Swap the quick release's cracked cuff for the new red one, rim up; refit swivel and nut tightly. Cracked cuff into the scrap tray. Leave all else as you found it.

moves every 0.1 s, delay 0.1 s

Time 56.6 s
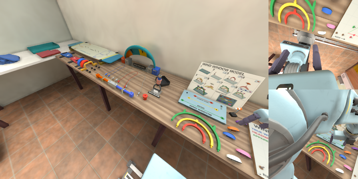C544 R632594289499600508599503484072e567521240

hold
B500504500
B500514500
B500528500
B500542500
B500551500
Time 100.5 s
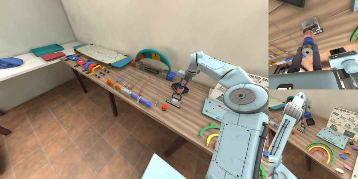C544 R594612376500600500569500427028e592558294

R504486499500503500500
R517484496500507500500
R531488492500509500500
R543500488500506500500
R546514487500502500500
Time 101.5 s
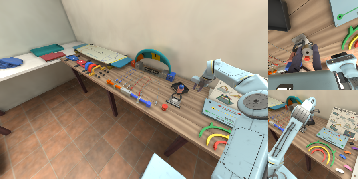C544 R620623369500600499561499420028e605562289

R503552499e515520503
R501549499
R500542500
R499530500
R500518500
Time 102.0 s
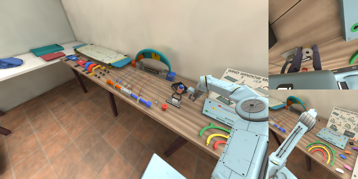C544 R623650368500600499560499420028e612573291

R500507500
hold
hold
R500499500
hold
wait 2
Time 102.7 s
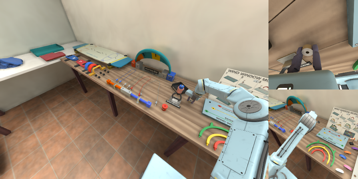C544 R623655368500600500561499420028e613575292

R501499500
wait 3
R499504500
R499508500
R500510500
R500509500
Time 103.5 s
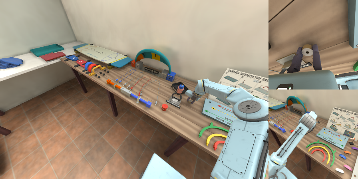C544 R623657368500600500561499420028e613575292

R500507500
R500506500
hold
hold
R500501499500500500517
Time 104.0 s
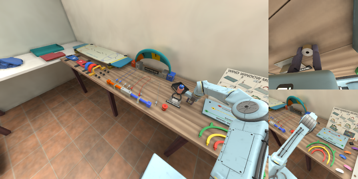C544 R623660368500600500561500420028e614577293

R500500499
R501499498
R501496498
R501492499
R500487500
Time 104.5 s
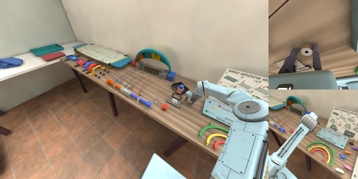C544 R623659367500600500561500420045e614576292

R500475500
R500463500
R500456500
R500452501
R498450501
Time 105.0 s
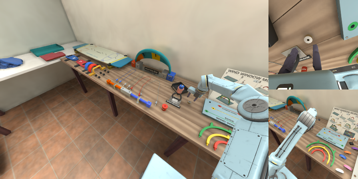C544 R623644367500600500561500420045e611569290

R495451501501499499500e490482493
R491452503503497497500
R487453505505496496500
R480459508507494494500
R475468510509492492500
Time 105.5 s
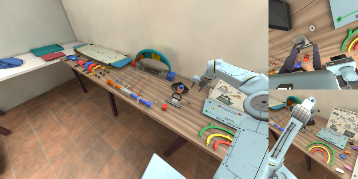C544 R619616369504600505564501423045e604558286

R471479510510491491500
R471488510510490490500
R473493510509489491500
R476496509508488492500
R480499507507486494500
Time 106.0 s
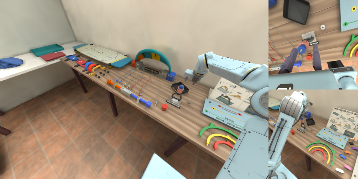C544 R604605374518595524577502436045e595547280

R484502506505484495500
R491506504503484497500
R495509503502484498500
R498512501501490499500
R499512500500496500500
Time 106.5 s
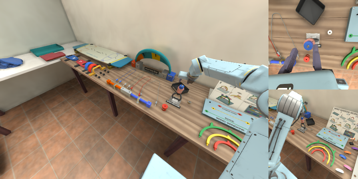C544 R597607377517591537591500458045e595545278

R500508500
hold
hold
hold
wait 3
R500505500
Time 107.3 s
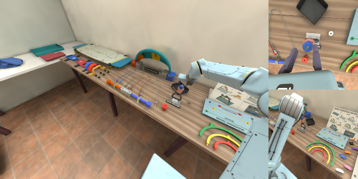C544 R597611377515591538593500464045e596546278

R499510501501499500500e506505502
R499515502
R499517501500499501500
R497515501
R498510501
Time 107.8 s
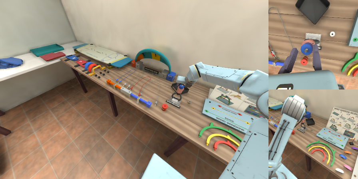C544 R596616378515591539594500465045e599548279

R499506500
hold
hold
hold
hold
hold
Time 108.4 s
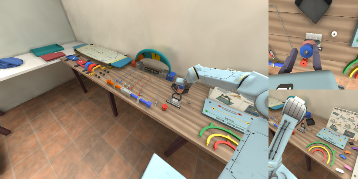C544 R596619378514591539594501465045e599549280

hold
R500501500
hold
hold
R500501500500500500482
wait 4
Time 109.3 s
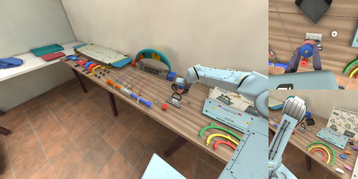C544 R596619378514591539594501465034e599549280

hold
R501501501500500499495
hold
hold
R501501500500500500500
hold
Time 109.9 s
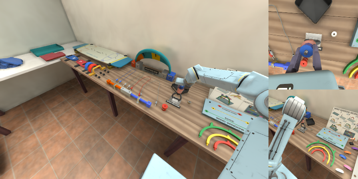C544 R596619378514591539594500465031e599549280

hold
R500495500
R500488500
R500478501
R501474499
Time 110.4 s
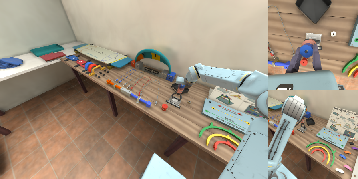C544 R596616378514591539594500465031e598548280

R505477491500501500500
R510485482500503500500
R515502471500504500500
R518520463500503500500
R520530461500503500500
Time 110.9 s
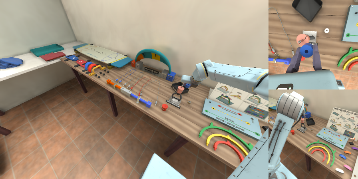C544 R601610368516591539592500461031e598542271

R518533463499503500500
R514539470499503500500
R512544476500503500500
R509549483500503501500
R505550489500503501500e507513516
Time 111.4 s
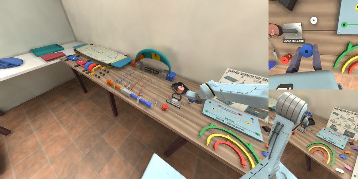C544 R609632351518591537590500456031e602540263

R503548494500503500500e504515521
R501542497500503500500e500514523
R500530498e499511518
R500519499e499507511
R500508500e500504505
